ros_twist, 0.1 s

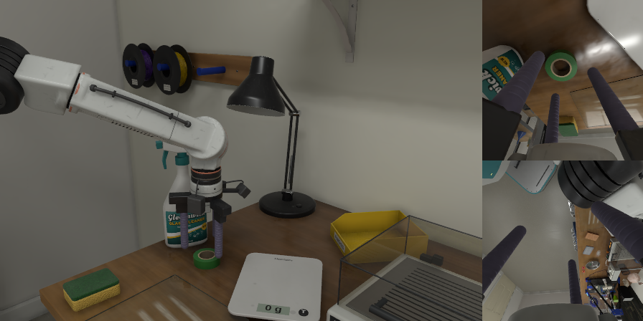R 430 67 519, 0 0 -100, 0 100 0, 116. L 733 323 52, -4 5 -100, 72 -69 -7, 80. Camera 946 -500 520, -15 94 -31, 99 15 -1

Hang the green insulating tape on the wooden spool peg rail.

right_twist: {linear: {x: 0.000, y: 0.000, z: 0.000}, angular: {x: 0.00, y: 0.00, z: 0.00}}
right_gripper: {position: 0.116}
left_twist: {linear: {x: -0.001, y: -0.001, z: 0.006}, angular: {x: -0.04, y: 0.02, z: -0.01}}
left_gripper: {position: 0.080}
